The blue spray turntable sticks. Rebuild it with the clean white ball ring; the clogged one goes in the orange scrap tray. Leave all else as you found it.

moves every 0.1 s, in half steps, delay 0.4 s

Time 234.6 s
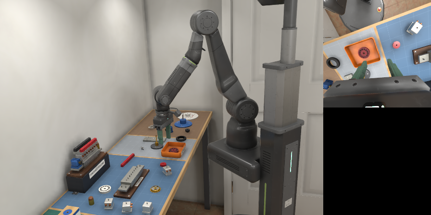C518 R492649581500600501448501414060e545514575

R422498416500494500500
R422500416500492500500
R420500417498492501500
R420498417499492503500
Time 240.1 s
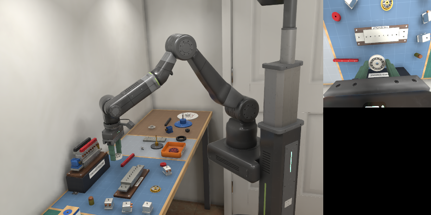C518 R444645542500600500471499404049e519533555

R559498609
R559498609
R559498609
R559500609
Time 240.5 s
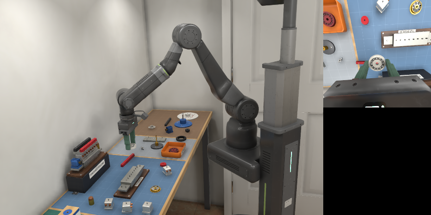C518 R457645566500600500471499404049e527525567

R557500608
R558498609
R559498609
R559498609
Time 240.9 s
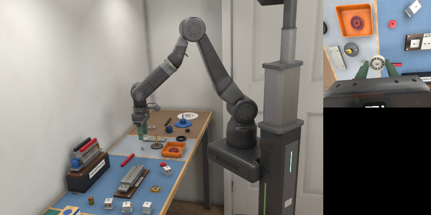C518 R470645590500600499471499404049e534519579

R559498609
R559498609
R558498609
R558498609
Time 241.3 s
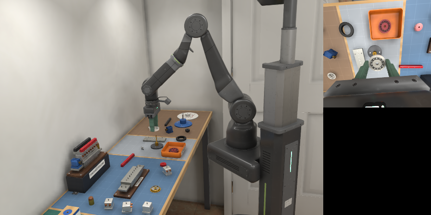C518 R483645614500600499471499404049e539516590

R558500609
R558500609
R558498609
R558498609
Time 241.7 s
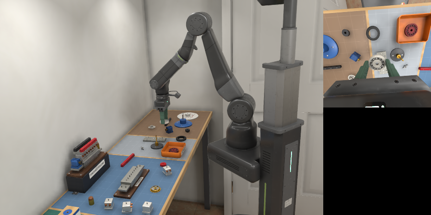C518 R496645638500600499471499404049e544516601

R557498608
R551502597
R541506579
R528514554
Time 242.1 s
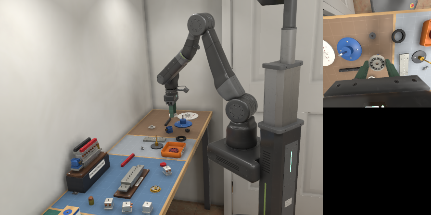C518 R509645662500600499471499404049e547518613

R517520532
R507518515
R501512502
R501506497
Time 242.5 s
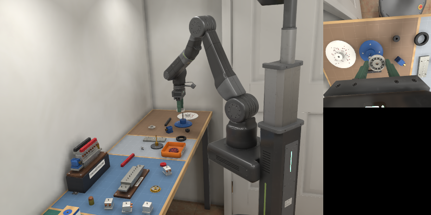C518 R520646683500600499471499404049e550521625

hold
hold
hold
hold
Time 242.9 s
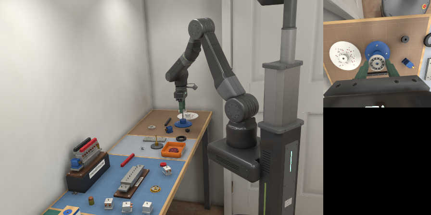C518 R523649688500600500471500404049e549524629

R499498498
hold
R501498496
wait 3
R500500500
R502504499
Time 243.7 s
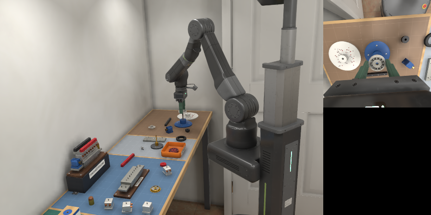C518 R522650688500600500471500404049e549524629

R502506499
R502506499
R500508500
R501508497
R501508497
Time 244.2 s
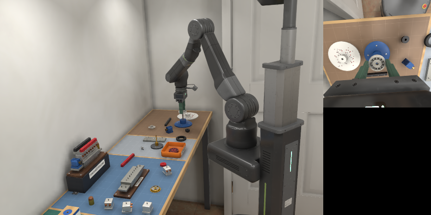C518 R523650688500600500471500404049e548524630

R500508500
R500506500500492500500
R502504499500476500500
R501502497500466500500
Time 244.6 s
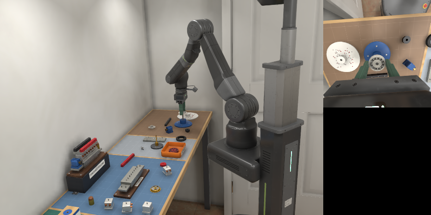C518 R523652688500600500471500404049e548525631

R501502497500462500500
R502502499500462500500
R502500499500462500500
R501500497500462500500
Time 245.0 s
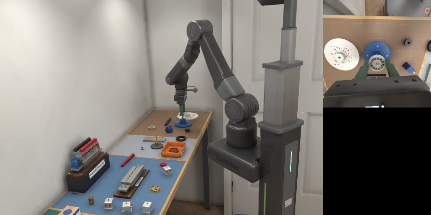C518 R522654688500600500483500402049e547526632

R501500497500462500500
R500502500500472500500
R500506500501488502500
R502508499
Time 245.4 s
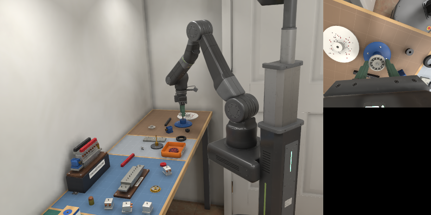C518 R523654688500600500512500401049e547526632

R502508499500500500500
R501510497
R501510497
R502510499
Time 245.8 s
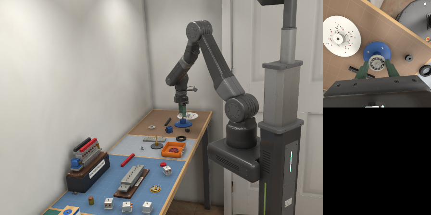C518 R522656688500600500528500404049e546526632

R502510499
R500510500
R499508498
R501508497
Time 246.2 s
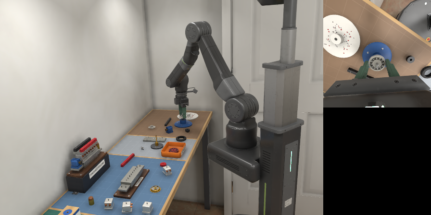C518 R523658688500600500528500404049e545527634

R502510499
R502508499
hold
hold
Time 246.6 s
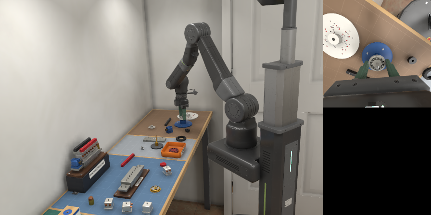C518 R522660688500600500528500404049e544529635

R501500497500500500511
hold
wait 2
R500494500
R500486500
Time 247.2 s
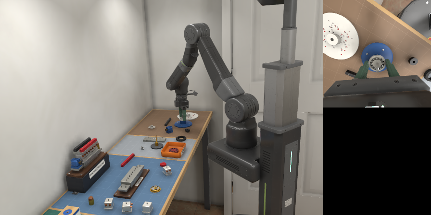C518 R523662688500600500528500404049e544529635

R502478499
R501468497
R502458499
R502448499
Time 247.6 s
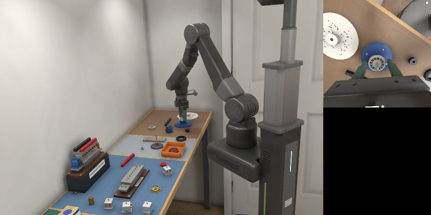C518 R522662688500600500528500404060e544529635

R504452513
R510464537
R518480559
R523492575
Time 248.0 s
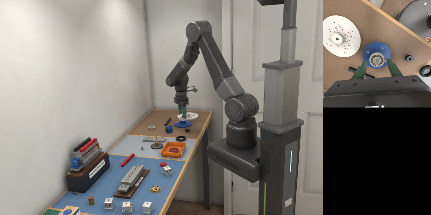C518 R523655688500600500528500404060e547526632

R525496582
R526498584
R525508580
R523526575
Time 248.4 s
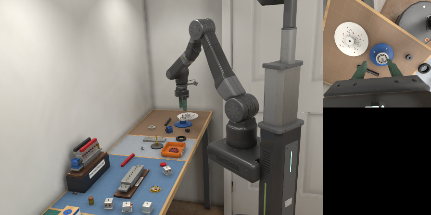C518 R525647695500600500528500404060e550525633

R518540555
R510548530
R504542511
R501528502
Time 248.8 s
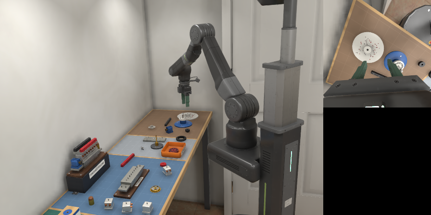C518 R530647714500600499528499404060e551532644

R500512500
hold
R501500497
hold
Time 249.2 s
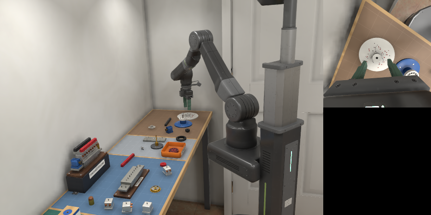C518 R533657722500600499528499404060e550540653

hold
hold
R499516498
R499532496
R499536496
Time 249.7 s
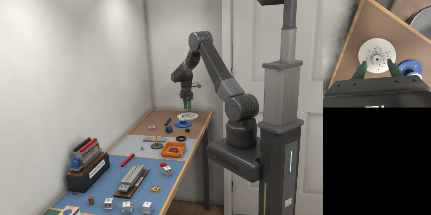C518 R533659723500600500528500404060e550541654

R501530497
R501522497
R502514499
hold
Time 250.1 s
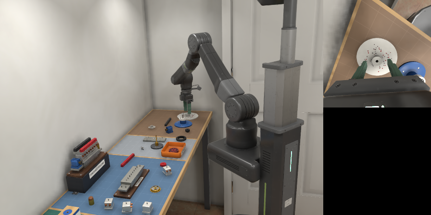C518 R532664722500600500528500404060e549543655

hold
R499498498
hold
R499498498500500500460
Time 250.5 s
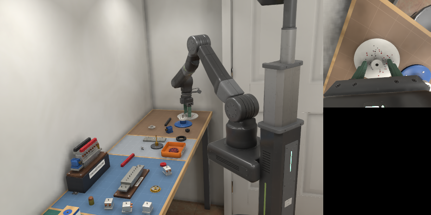C518 R532668722500600500528500404060e548545657

R501498497500500500460
R501498497500500500460
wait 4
R500500500502500499460
R500500500502500499468
hold
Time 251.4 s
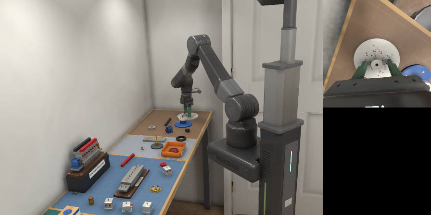C518 R532668722500600500528500404060e548546657

R499498498
R501490497
R501478497
R502464499
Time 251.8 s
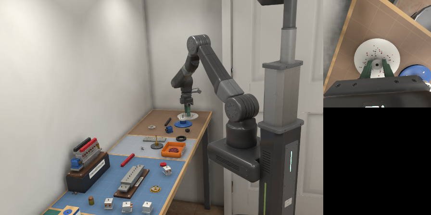C518 R532668722500600500528500404031e548546657

R500454500
R499444498
R498436494
R496428482
R490428463
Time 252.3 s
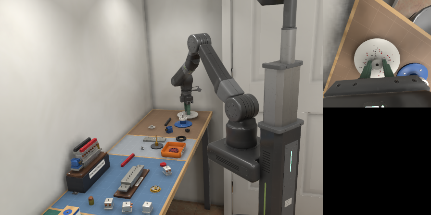C518 R533664722500600500528500404031e549543655

R484448438
R478472421
R477490413
R477498411
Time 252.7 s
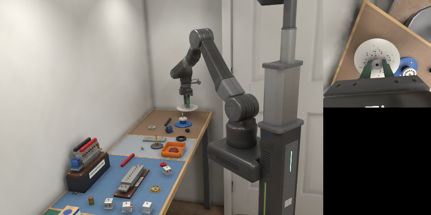C518 R532651721500600500528500404031e551536649

R478502415
R479504425
R487512448
R492518469
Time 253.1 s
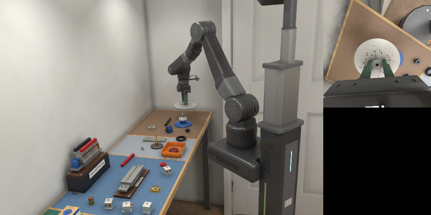C518 R527643705500600501528501404031e552527637

R497516486
R500510494
hold
hold
